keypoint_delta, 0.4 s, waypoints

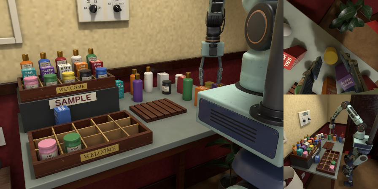R 316 318 1081, 1 100 0, 99 -1 -15, 62. Base. Camera 1192, -1 33 94, 100 2 0

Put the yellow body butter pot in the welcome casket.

R500500500520500498479501504 B500500500
